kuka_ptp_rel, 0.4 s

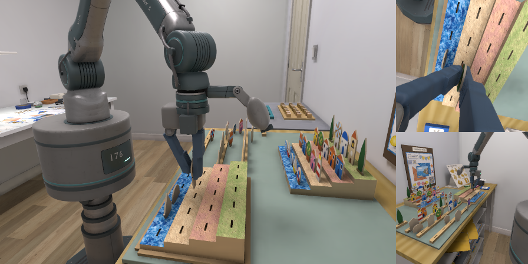R joints 19 40 95 0 45 55, 584 -188 97, 0 0 -100, 96 27 0, 2. Torso joints 170. Base. Camera 822 -616 335, -45 85 -29, 89 46 -3

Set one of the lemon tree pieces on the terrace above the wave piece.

PTP_REL {A1 0.08, A2 1.12, A3 -0.14, A4 0.00, A5 -0.98, A6 -0.07}
GRIP(0.0)
